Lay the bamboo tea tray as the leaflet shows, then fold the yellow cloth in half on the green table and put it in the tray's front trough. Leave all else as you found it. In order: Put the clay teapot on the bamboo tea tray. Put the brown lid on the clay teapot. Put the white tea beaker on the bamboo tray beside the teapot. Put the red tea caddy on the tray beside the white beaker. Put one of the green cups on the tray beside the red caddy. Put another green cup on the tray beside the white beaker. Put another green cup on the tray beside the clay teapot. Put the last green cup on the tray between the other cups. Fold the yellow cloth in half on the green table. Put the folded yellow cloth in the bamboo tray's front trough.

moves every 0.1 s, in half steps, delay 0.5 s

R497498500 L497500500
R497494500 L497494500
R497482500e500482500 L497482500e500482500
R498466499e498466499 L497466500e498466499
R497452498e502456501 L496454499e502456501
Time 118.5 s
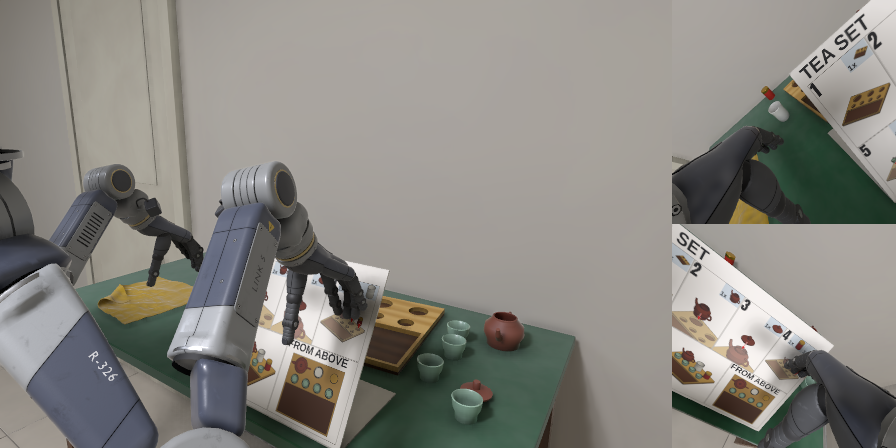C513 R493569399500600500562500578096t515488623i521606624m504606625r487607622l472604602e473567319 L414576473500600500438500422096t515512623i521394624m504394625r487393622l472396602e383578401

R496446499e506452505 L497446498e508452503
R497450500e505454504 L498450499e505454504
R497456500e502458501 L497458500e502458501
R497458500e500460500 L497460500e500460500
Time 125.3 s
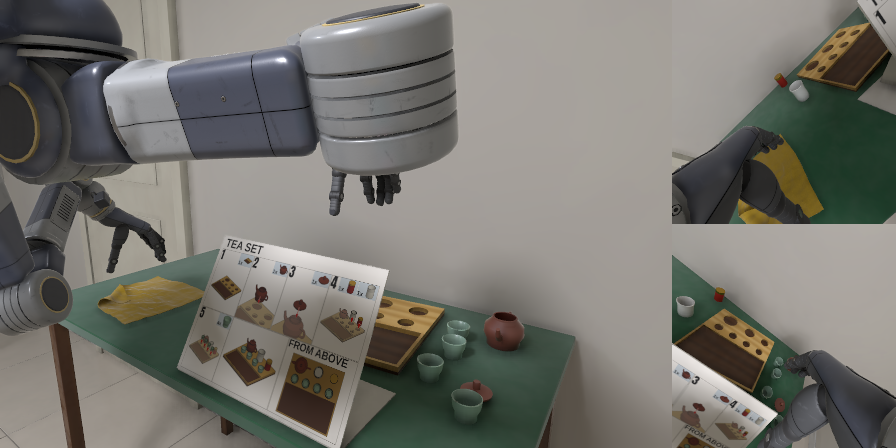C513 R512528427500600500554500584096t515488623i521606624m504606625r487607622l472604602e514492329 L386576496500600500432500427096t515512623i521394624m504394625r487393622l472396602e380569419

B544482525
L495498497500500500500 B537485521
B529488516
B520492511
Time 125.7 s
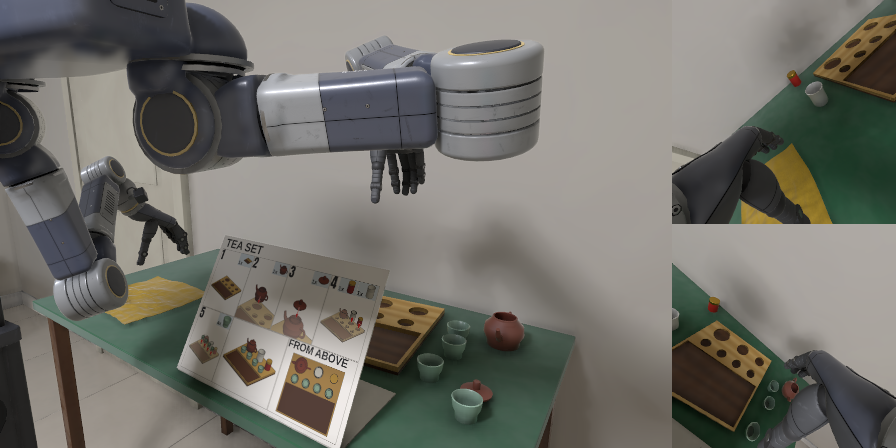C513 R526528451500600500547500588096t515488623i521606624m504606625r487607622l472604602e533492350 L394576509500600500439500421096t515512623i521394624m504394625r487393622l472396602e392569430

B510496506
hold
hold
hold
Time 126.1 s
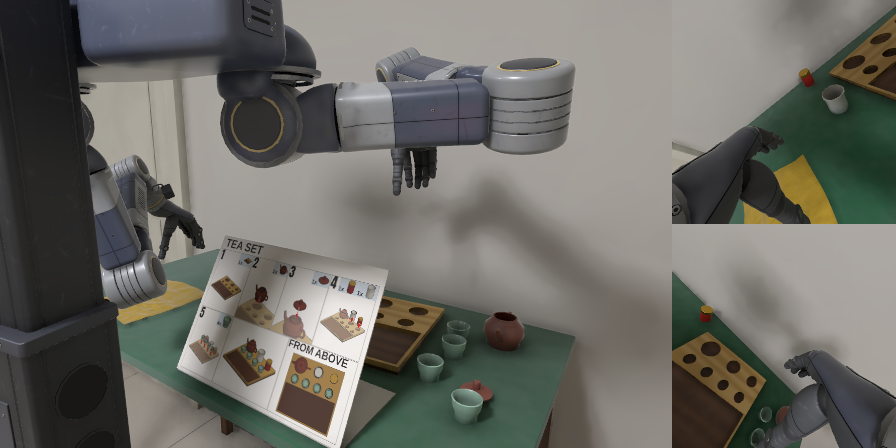C513 R536528473500600500540500592096t515488623i521606624m504606625r487607622l472604602e551492374 L400576521500600500444500417096t515512623i521394624m504394625r487393622l472396602e405569442

hold
hold
hold
hold
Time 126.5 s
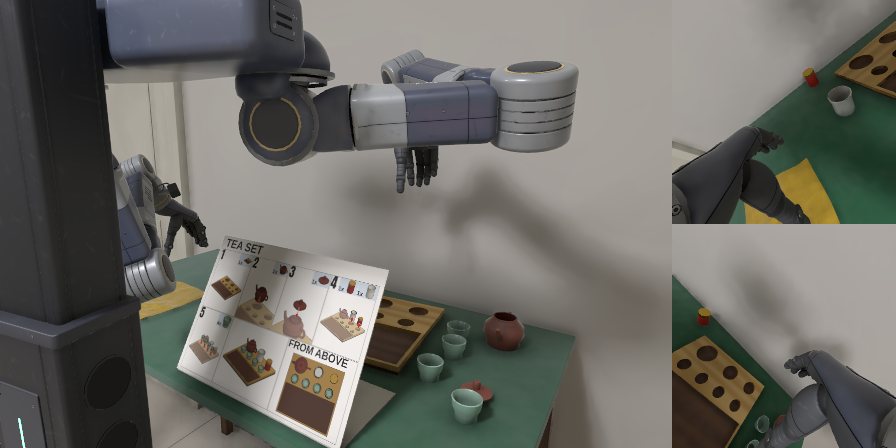C513 R537527477500600500539500592096t515488623i521606624m504606625r487607622l472604602e556492380 L401576523500600500446500416096t515512623i521394624m504394625r487393622l472396602e408569446

hold
R514516495500494500500t500504501i500496501m500496500r500496500l500497502
R533536494498488501500t500509502m500497500
R550552494496482501500t500502501i500498501m500497500l500498501 L500500500
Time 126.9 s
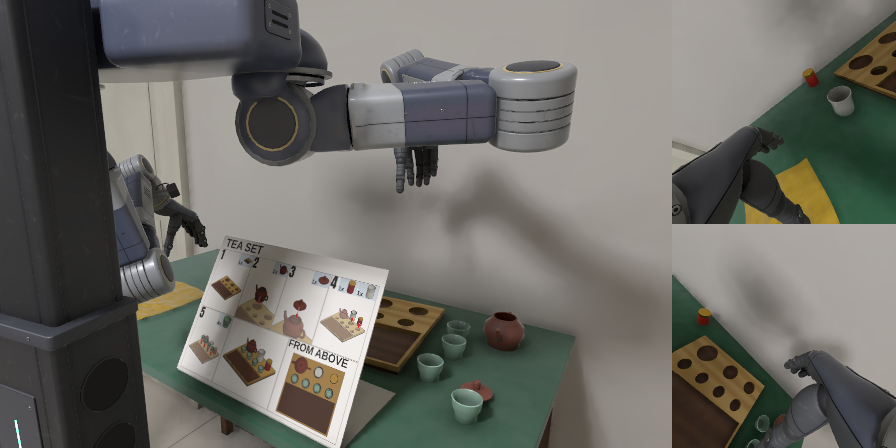C513 R537528477500600500539500592096t515488623i521606624m504606625r487607622l472604602e556492381 L401576524500600500446500416096t515512623i521394624m504394625r487393622l472396602e408568446

R560564491496476501500t500499500
R563570489496470501500m500499500e491548477
R565568488494466499500
R562566490494466499500
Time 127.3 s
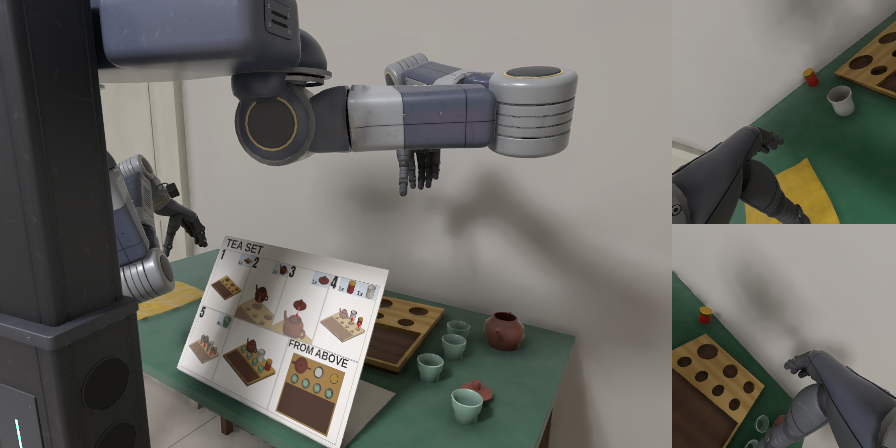C513 R539530477500600500536500593096t515490624i521603625m504604625r488604622l472603603e556493380 L401576523500600500446500416096t515512623i521394624m504394625r487393622l472396602e408568446

R560564491493466500500
R557564491493464497500
R557562491493464497500
R557562491493466497500e504520536
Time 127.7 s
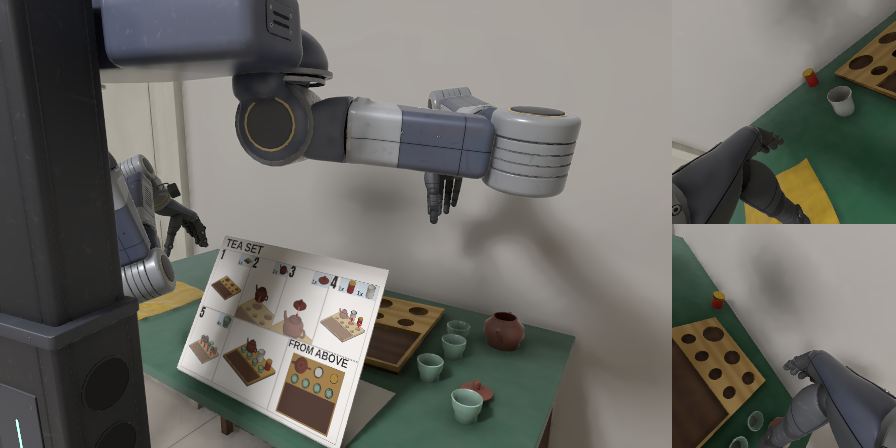C513 R555547475499600495513505599096t515491624i521602625m504603625r488603622l472600605e554507374 L401576524500600500446500416096t515512623i521394624m504394625r487393622l472396602e408568446

R557564491495466496500e505518541
R562566490495466496500e503518549
R563570489495468496500e503518559
R559568490495470496500e500516562
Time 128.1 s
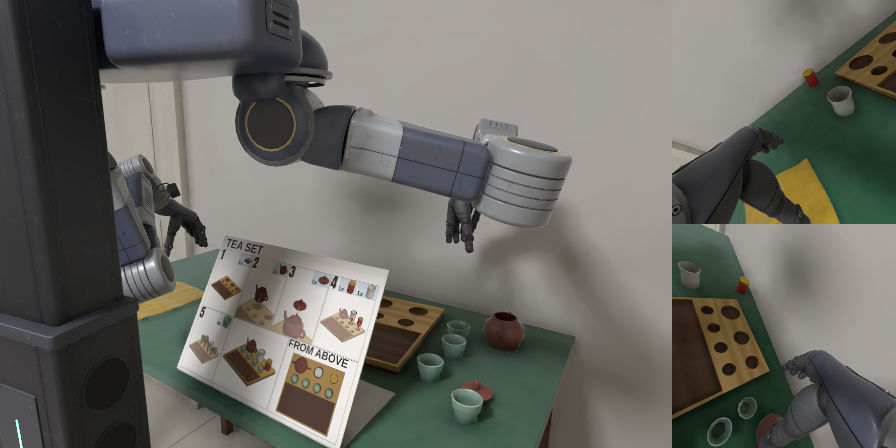C513 R567560473501600490490510599096t515491624i521602625m504602625r488603622l472600605e553513377 L401576524500600500446500416096t515512623i521394624m504394625r487393622l472396602e408568446

R549566492496476498500e500514564
R531552495498484497500
R512538496499492496500
R502518496
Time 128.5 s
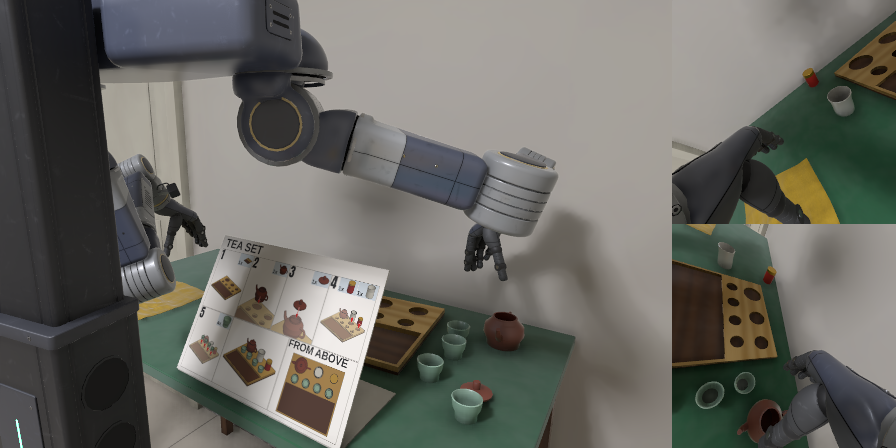C513 R581574471505599487465514593096t515491624i521602625m504602625r488603622l472600605e554518386 L401576524500600500446500416096t515512623i521394624m504394625r487393622l472396602e408568446

hold
R499498498500500500500
hold
hold
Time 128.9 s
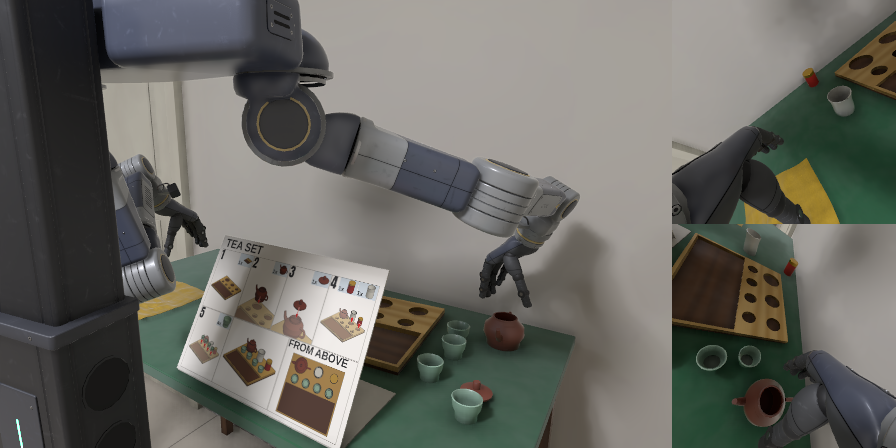C513 R591588470508599485451517586096t515491624i521602625m504602625r488603622l472600605e554521398 L401576524500600500446500416096t515512623i521394624m504394625r487393622l472396602e408568446

R497514500499498498500
R496534501499494498500
R496550501
R496554501
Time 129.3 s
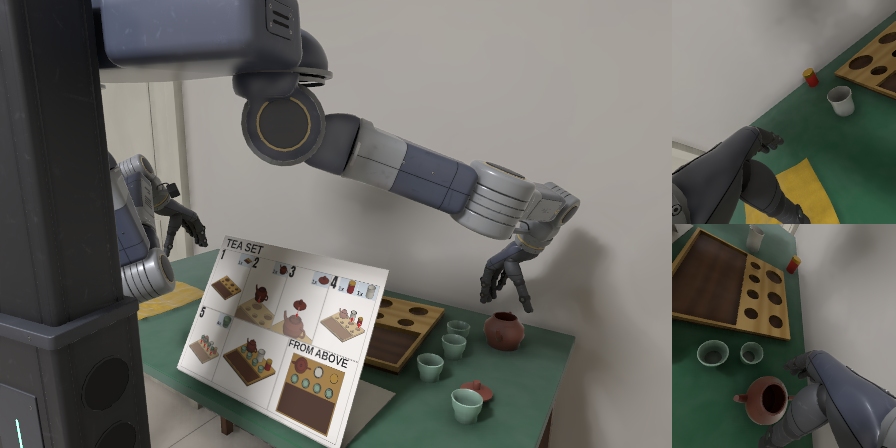C513 R591590469509599485451517585096t515491624i521602625m504602625r488603622l472600605e553522399 L401576524500600500446500416096t515512623i521394624m504394625r487393622l472396602e408568446

R497542500
R498528497
R498512497
R496502498
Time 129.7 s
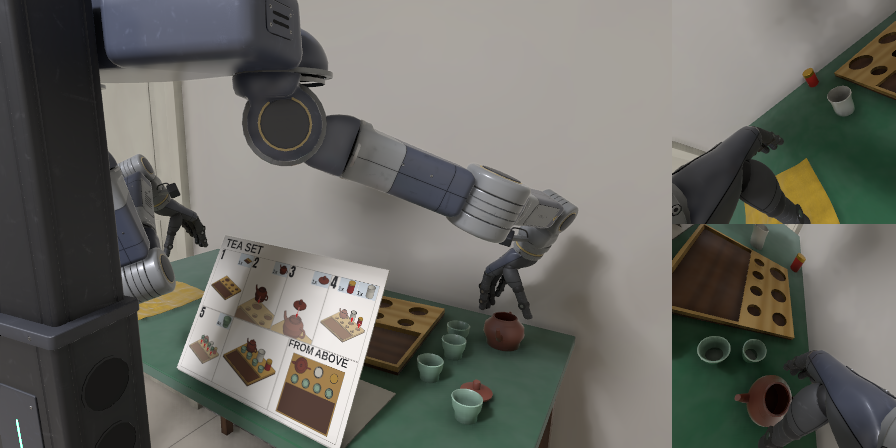C513 R591595470509598485449518584096t515491624i521602625m504602625r488603622l472600605e553524401 L401576524500600500446500416096t515512623i521394624m504394625r487393622l472396602e408568446

hold
hold
R497498500t500505500i500496500m500496500r500496500l500496502
R497500500t500512500i500488500m500488500r500488500l500495502
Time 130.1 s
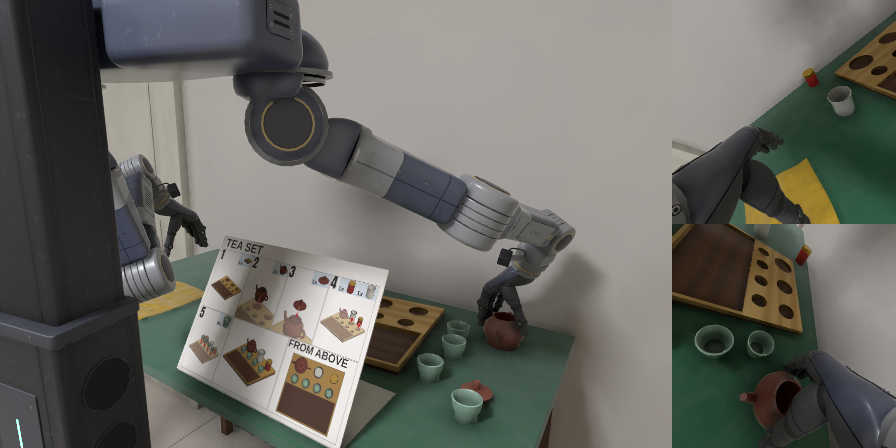C513 R591604470509598485449518584096t515491624i521602625m504602625r488603622l472600605e551528405 L401576524500600500446500416096t515512623i521394624m504394625r487393622l472396602e408568446

Rt500508502i500496501m500498500r500494500l500498501
R497500500t500501500i500500499m500498500l500498501
R499500498t500503500i500499500m500499500r500496500l500496502
Rt500518500i500490500m500493500r500496500l500497501
R497500500t501531498i500484501m500490500r500496500l500498501
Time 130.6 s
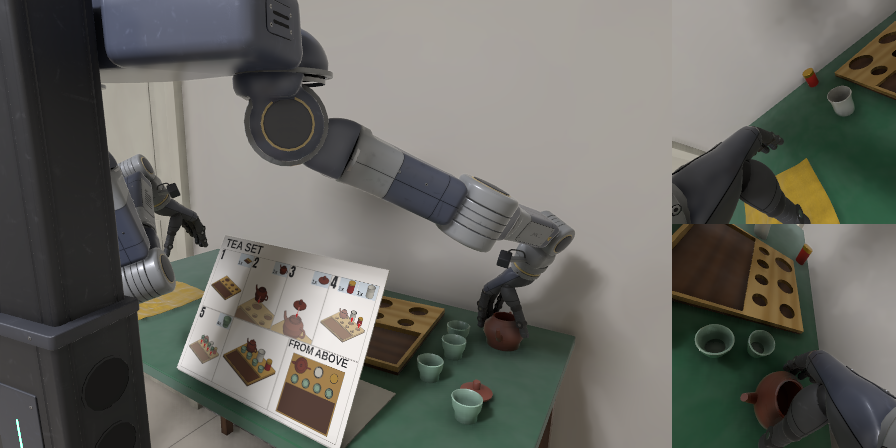C513 R591604470509598485449518584090t515495625i521599626m504600625r488600622l472597606e550528405 L401576524500600500446500416096t515512623i521394624m504394625r487393622l472396602e408568446

R497496500t502536496i499481500m500489499
R496478498500502500500
R496456501500506500500t502534496i499479500m500487499r500498500l500498501e510480476
R483434510502514499500t501533496i500478500e516474461
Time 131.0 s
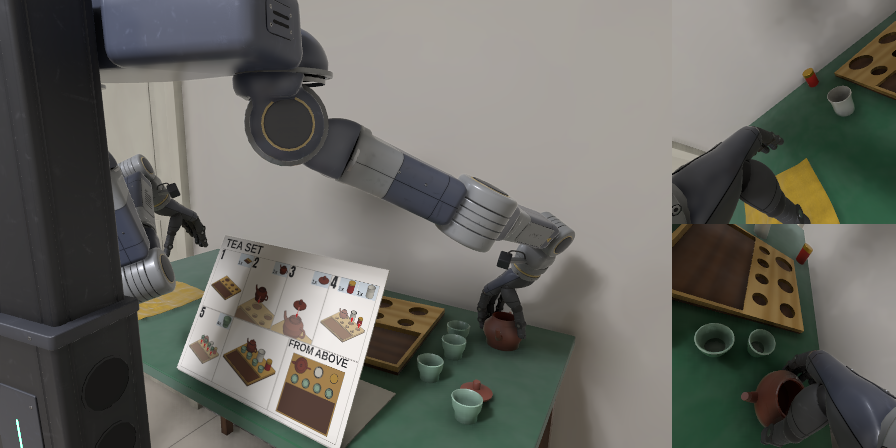C513 R591605470509598485449518584080t515501625i521595626m504595625r488592622l472593608e550529406 L401576524500600500446500416096t515512623i521394624m504394625r487393622l472396602e408568446

R465426520500522500500t501532496
R442444536500530500500i500479500r500495500
R424470552500534500500t501531497r500496500
R416488555500536500500t500530497i499481500m501488499e500500493
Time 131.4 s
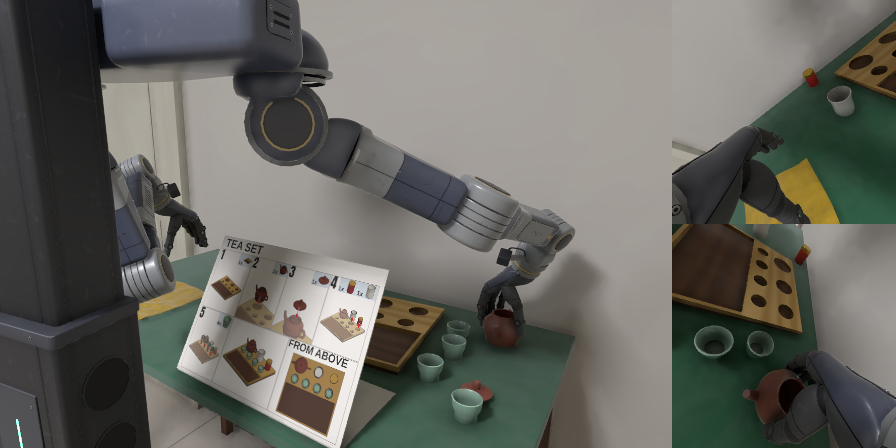C513 R591602470509598485450518585075t516505625i521595625m504595625r488590622l472592608e551528405 L401576524500600500446500416096t515512623i521394624m504394625r487393622l472396602e408568446

R418498554500538500500t500528498i499483501m501489500e501498504
R423500550503538500500t500527498i499484501m501490500e501498512
R425500549503538500500t500526498e501498522
R426500548501538502500t500527498e501496532
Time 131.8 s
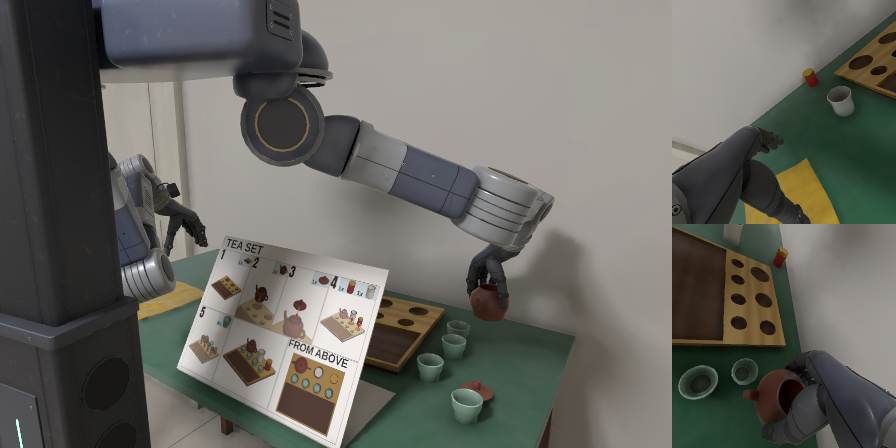C513 R581590476507598483466518592075t516504625i522594625m504594625r487589622l472590609e553524396 L401576523500600500446500416096t515512623i521394624m504394625r487393622l472396602e408569446

R428500547501538502500i499483501
R431500547502538499500
R429500546500538500500
R429500546500538500500
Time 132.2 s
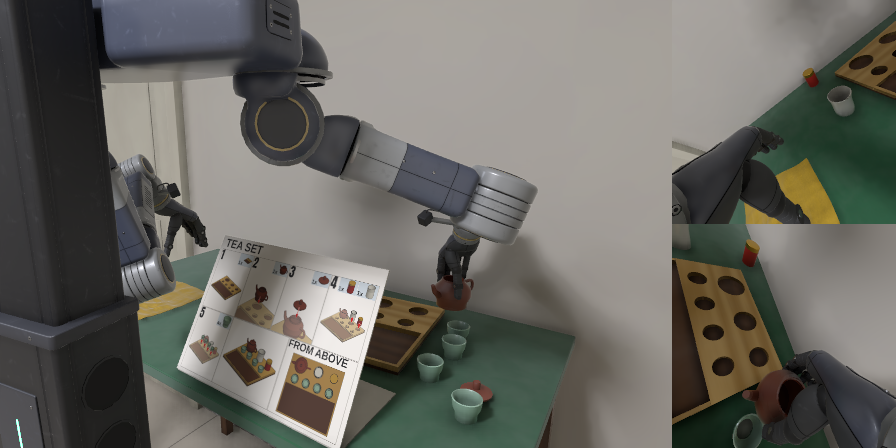C513 R564590488502598482493518598075t516504625i522594625m504594625r487588622l472590609e553524396 L401576524500600500446500416096t515512623i521394624m504394625r487393622l472396602e408568446

R429500546500538500500e485506568
R428500547501538502500e480504571
R426500548501538502500e472506577
R422502549500538500500
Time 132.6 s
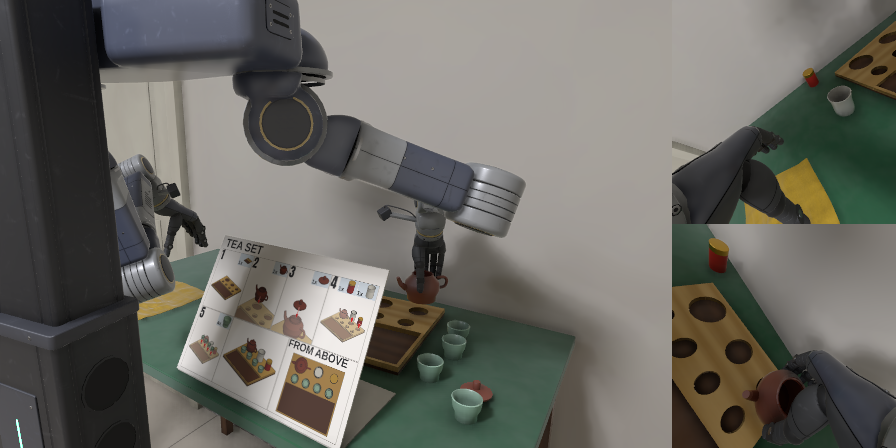C513 R548590499497598483521517596075t516504625i521594626m504594625r487588622l472590609e553523403 L401576524500600500446500416096t515512623i521394624m504394625r487393622l472396602e408568446

R420502550502536499500
R418500554502536499500
R415502556500536500500e432500593
R420510550500532500500e429496586
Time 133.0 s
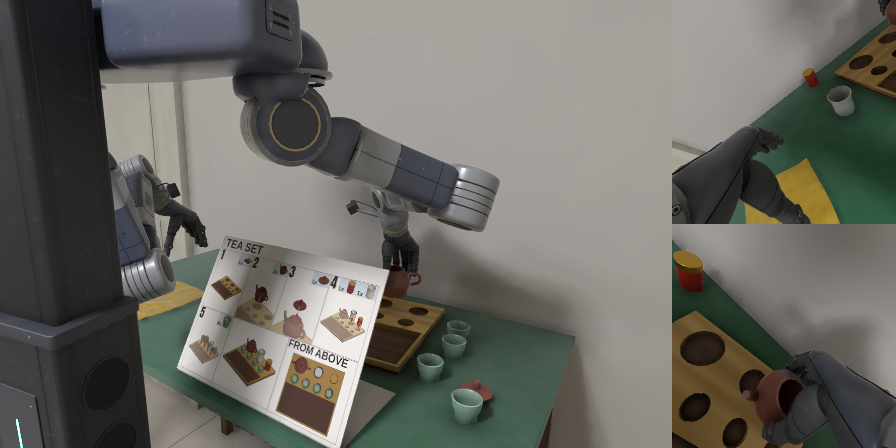C513 R533591510492598485548518586075t516504625i521594626m504594625r487588622l472590609e549525417 L401576524500600500446500416096t515512623i521394624m504394625r487393622l472396602e408569446

R432516542502524499500
R459522525502514499500
R484526509500508500500
R497516500501504502500
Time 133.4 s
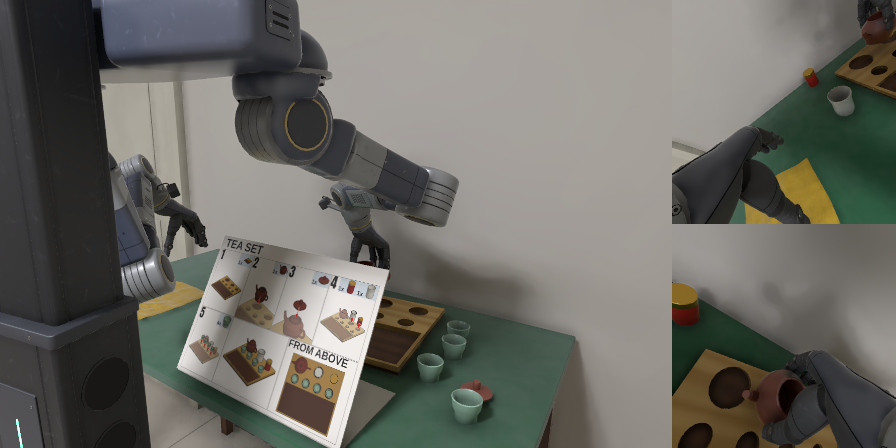C513 R515592522488599488570517569075t516504625i521594626m504594625r487588622l472590609e539528436 L401576524500600500446500416096t515512623i521394624m504394625r487393622l472396602e408569446

R499504498
hold
hold
R499500496
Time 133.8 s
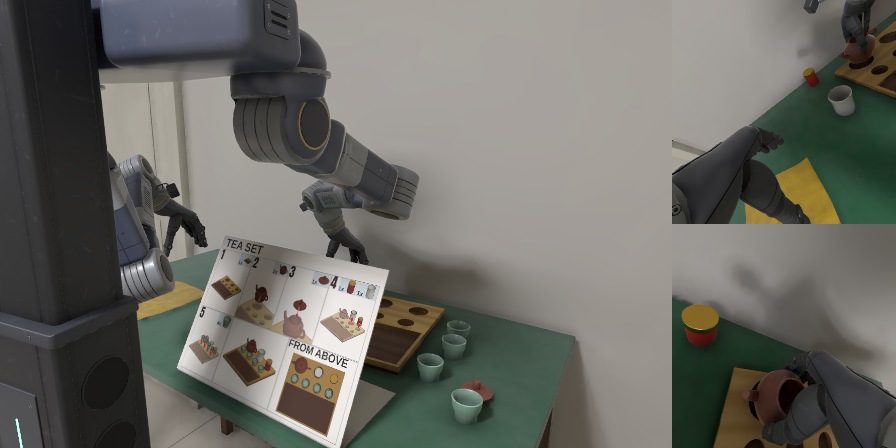C513 R503597530487599489581517557075t516504625i521594626m504594625r487588622l472590609e524529450 L401576524500600500446500416096t515512623i521394624m504394625r487393622l472396602e408569446

R498504494
R499510496
R500512497
R500510497t499527498r501498500
R499508498
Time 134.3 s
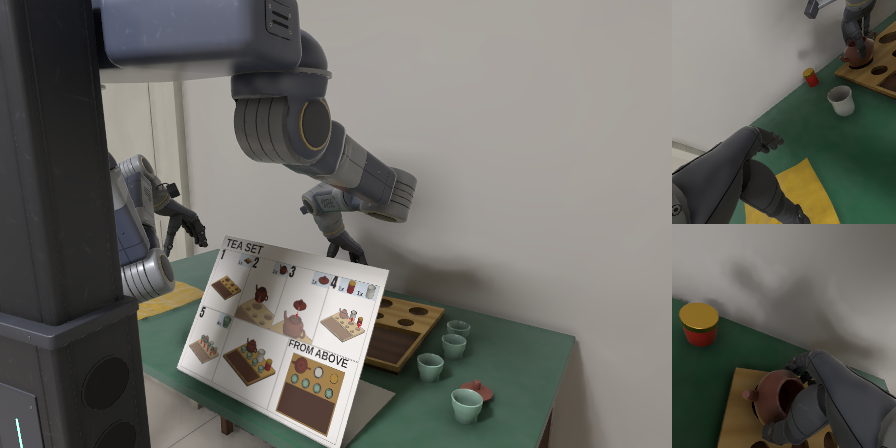C513 R503598530486599490581517557075t516504625i521594626m504594625r487588622l472590609e524529450 L401576524500600500446500416096t515512623i521394624m504394625r487393622l472396602e408568446

R499506498
R499504498
R500502497
hold
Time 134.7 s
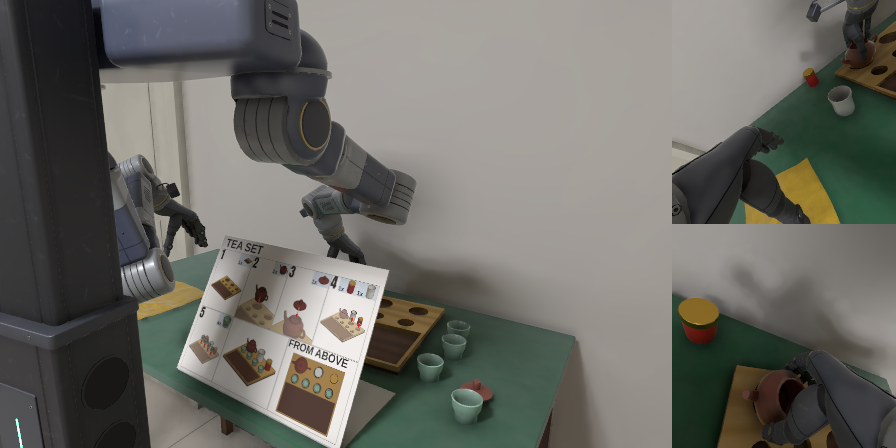C513 R502600530486599490581517557075t516504625i521594626m504594625r487588622l472590609e524530450 L401576524500600500446500416096t515512623i521394624m504394625r487393622l472396602e408568446

hold
hold
hold
hold
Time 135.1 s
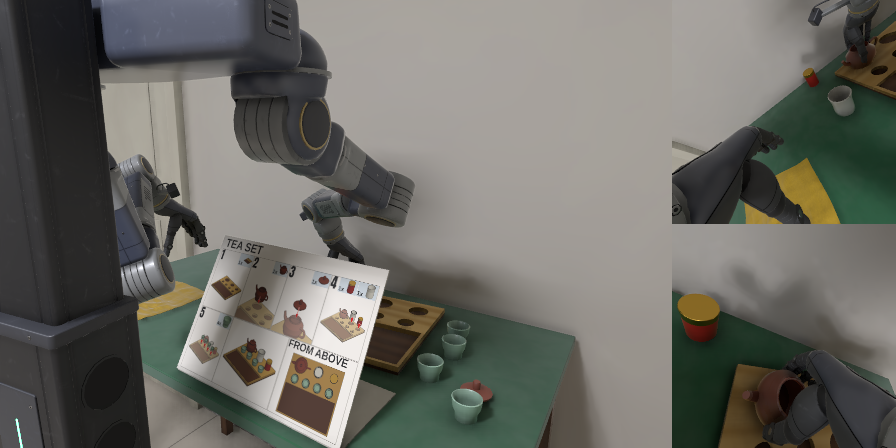C513 R502602530486599490581517557075t515504625i521594626m504594625r488589622l472590609e523531450 L401576524500600500446500416096t515512623i521394624m504394625r487393622l472396602e408568446

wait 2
R500496497t500514500i499492501m500495500r500498500
Rt501500500i500499500m500499500r500499500
Rt500499500i500501500m500502500r500502500l500501499
Rt500498500i500503500m500503500r500503500l500503499
Rt499497500i500504500m500504500r500505500l500505498
Rt500492500i500504500m500506500r500510500l500509496
Rt500492500i500504500r500510500l500508496
R500496497r500508500
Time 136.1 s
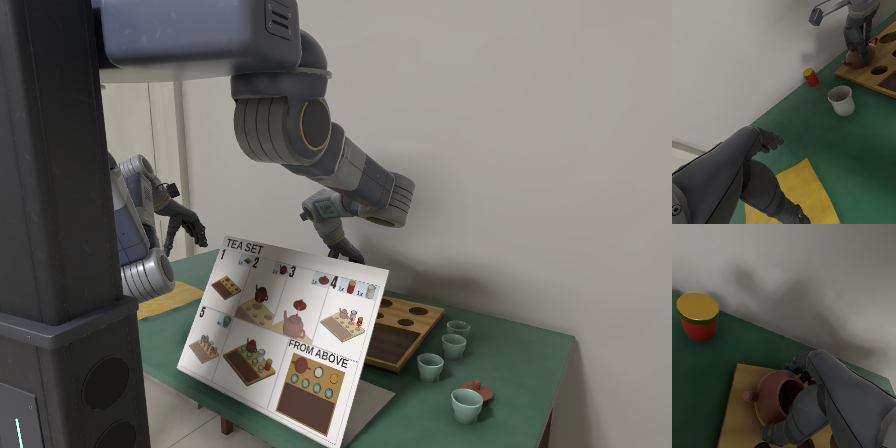C513 R503602529486599490581517557078t516502625i521595626m504595625r488589622l472590609e523531450 L401576524500600500446500416096t515512623i521394624m504394625r487393622l472396602e408568446

R500482497
R499466498e508482504
R499444498e514474505
R499428498e515470507
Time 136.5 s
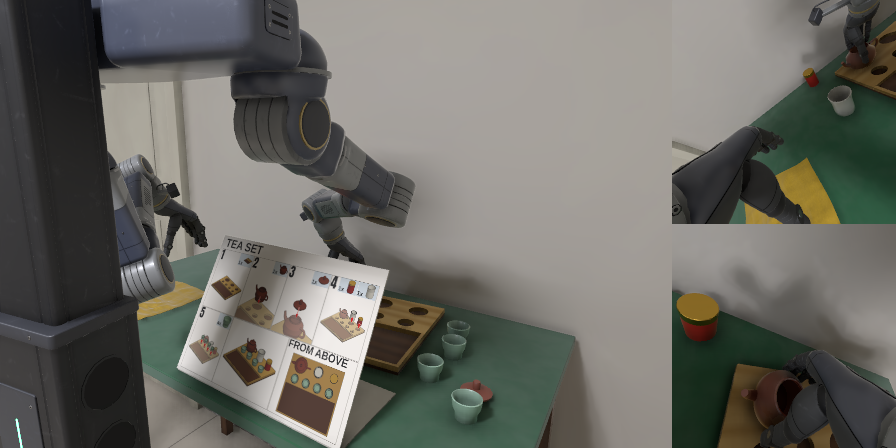C513 R503602529486599490581517557090t515495625i522600626m504601625r488597622l473596607e523531450 L401576524500600500446500416096t515512623i521394624m504394625r487393622l472396602e408568446

R499422498e513468508
R500428497e510468507
R499444498
R499462498
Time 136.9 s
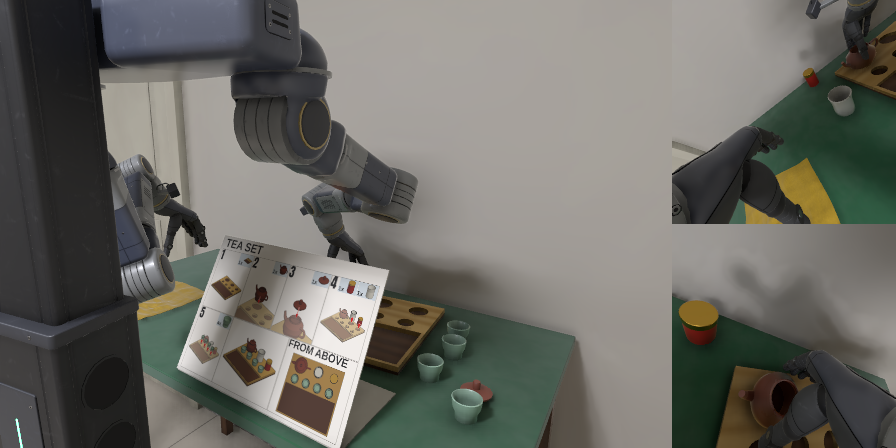C513 R503597529486599490581517557095t515492624i522602626m504602625r488603622l472600605e525529450 L401576524500600500446500416096t515512623i521394624m504394625r487393622l472396602e408568446

R499480498
hold
hold
hold
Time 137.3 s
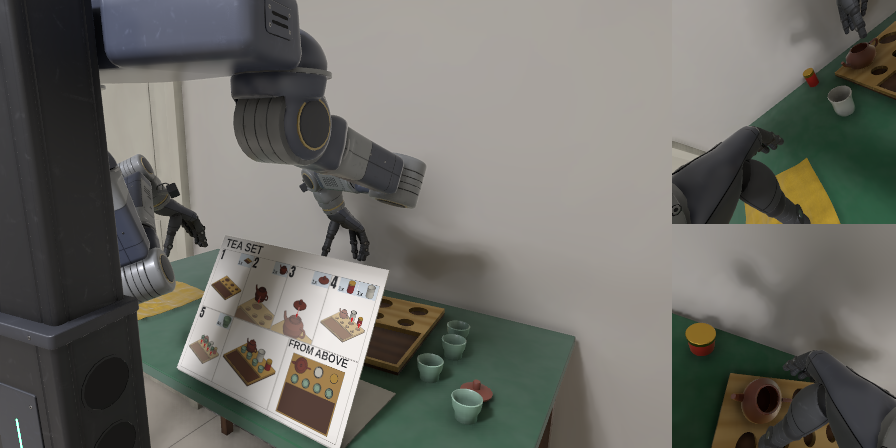C513 R503581529486599490581517557095t515492624i522602626m504602625r488603622l472600605e528522451 L401576524500600500446500416096t515512623i521394624m504394625r487393622l472396602e408569446

Re501488504
Re506466508
Re507450513
Re504450512
Re501448512
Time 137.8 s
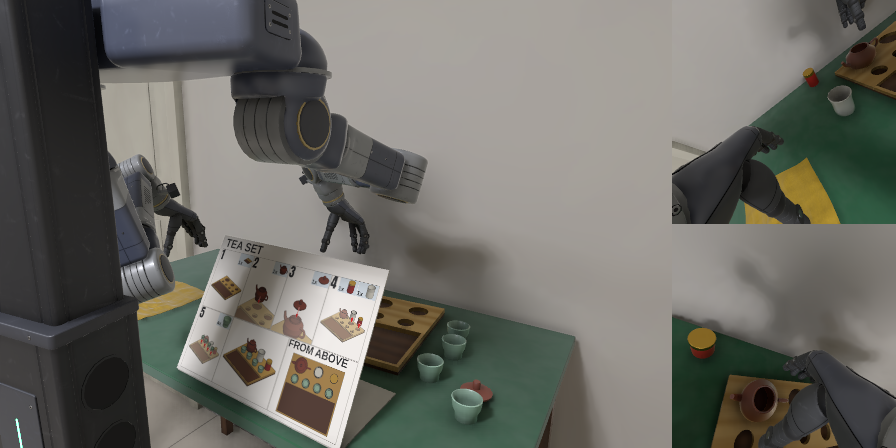C513 R502577529486599490581517557095t515492624i522602626m504602625r488603622l472600605e529520451 L401576524500600500446500416096t515512623i521394624m504394625r487393622l472396602e408568446

Re498444511
hold
hold
R499498498
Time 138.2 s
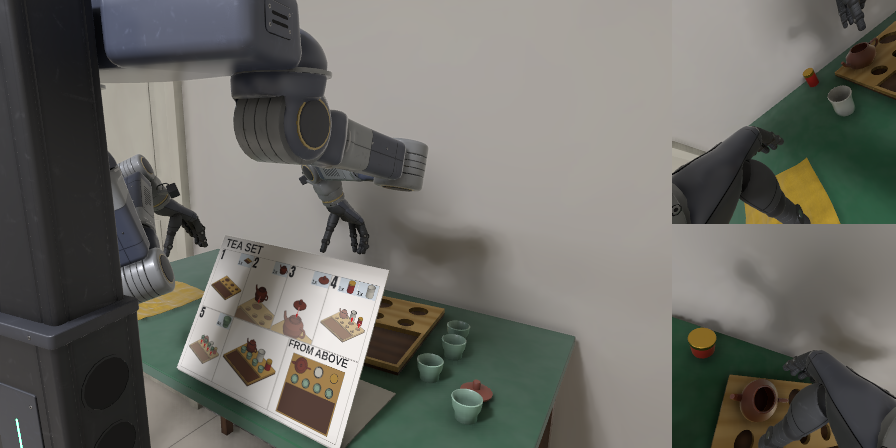C513 R502578529486599490581517557095t515492624i522602626m504602625r488603622l472600605e530514452 L401576524500600500446500416096t515512623i521394624m504394625r487393622l472396602e408569446

hold
hold
hold
Rt500499500i500501500r500499500
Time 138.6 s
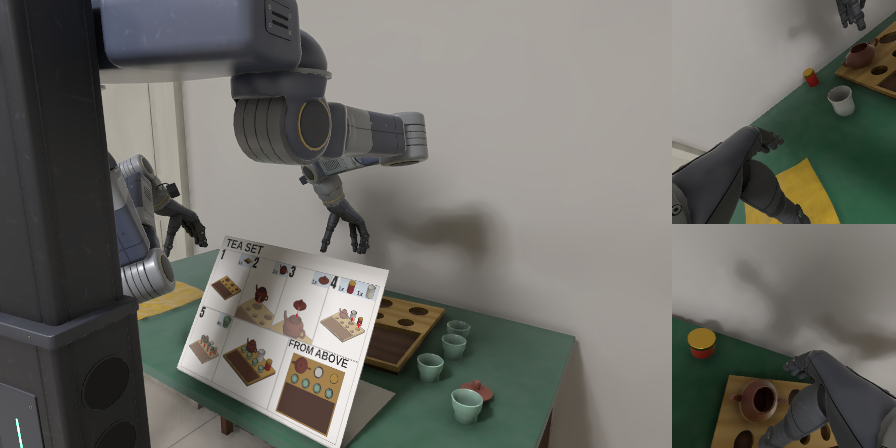C513 R502578529486599490581517557095t515492624i522602626m504602625r488603622l472600605e530504454 L401576524500600500446500416096t515512623i521394624m504394625r487393622l472396602e408569446

Rt500498500i501502500m501501500r500487501l500498501
Rt500497499i501503499m501502500r500457490l502472504
Rt500497499i502503499m502503500r502441461l506445488
Rt500497499m502503500r502457450l506445461
Rr502483458l504471453
Rl500496470
Rl500501491
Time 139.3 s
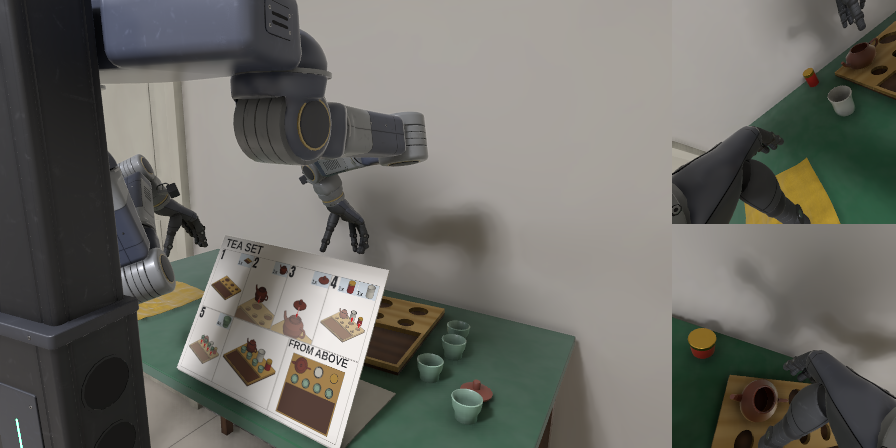C513 R502578529486599490581517557096t515491624i522603625m504603625r488594623l473597606e530504454 L401576524500600500446500416096t515512623i521394624m504394625r487393622l472396602e408569446

Rr500500498l501500498
R507498485500502500500t500513502i500489501m500492500l501500497
R520500463499508498500t500517502i500486501m500488500e522492482
R534502438499514496500i500487500m500489500e535486470
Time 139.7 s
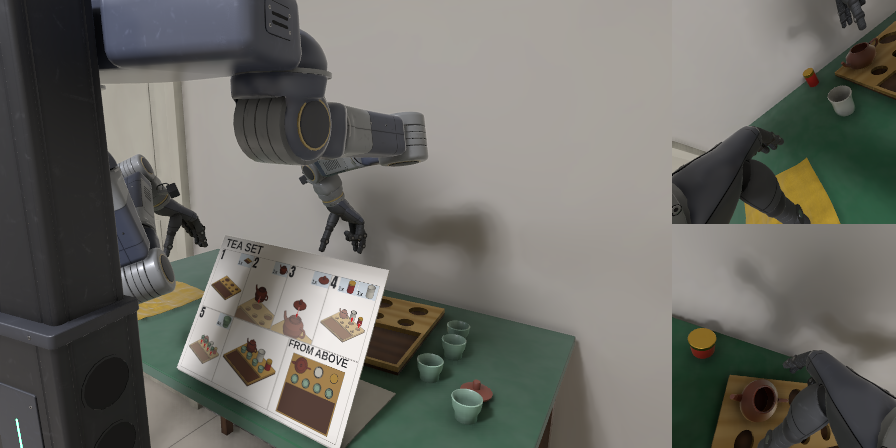C513 R502578529486599490581517557096t515488623i524605624m507606625r490540568l478538564e530504454 L401576524500600500446500416096t515512623i521394624m504394625r487393622l472396602e408569446

R545502418499518496500t500510500i500489500m500488500
R551502407498522497500t500509499i500488500m500488500
R553502403496526495500t500511500i500488500m500488500
R551504404495528494500t500511500i500489500m500488500e540490446
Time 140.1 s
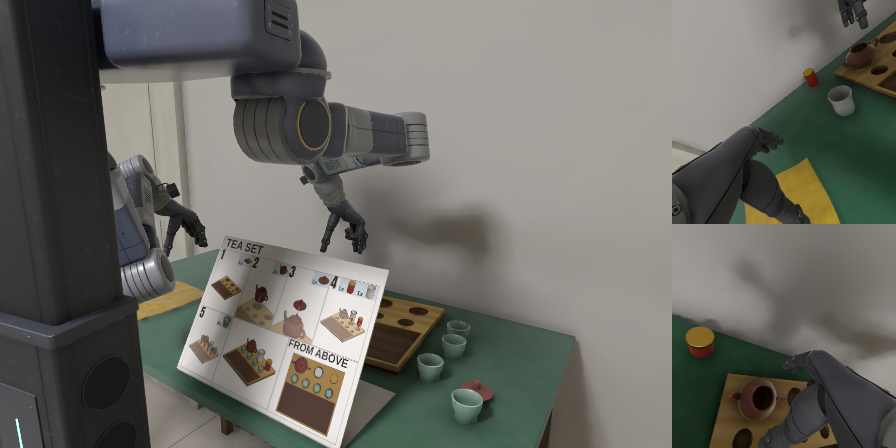C513 R504578527486599490581517556090t515495624i524598626m507601625r490540566l479539561e531504454 L401576524500600500446500416096t515512623i521394624m504394625r487393622l472396602e408569446

R551504404494530492500t500510500i500488500m500488500e532490452
R551504404493532493500t500509500i500490500m500488500e531492448
R553504405494532495500t500509500i500494500m500494500
R553502405494534495500t500503500i500497500m500494500
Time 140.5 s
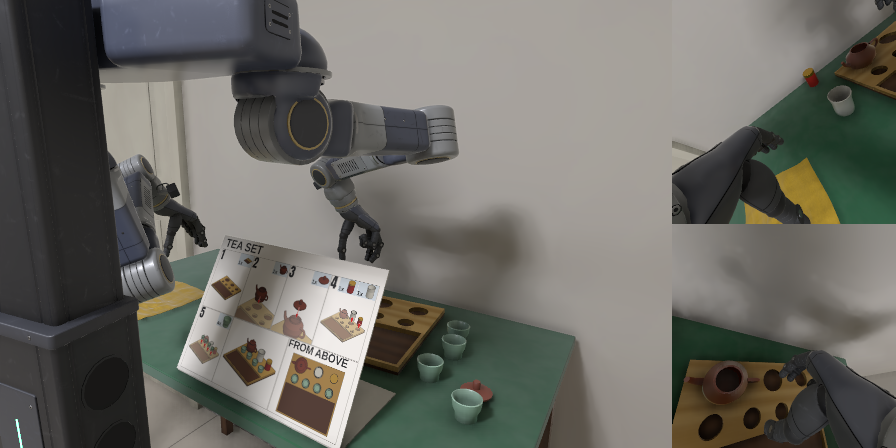C513 R514578509488599491589515542059t515510624i524582626m507586625r490540566l479539560e541502444 L401576524500600500446500416096t515512623i521394624m504394625r487393622l472396602e408568446

R552504404491534494500t500501500m500499500e524500441
R552504404491534494500t500505499i500496499m500495499r500500499e520496442
R553504405492534496500t500503500i500499500m500499500e518496436
R550504405492534496500i500501500e517492431
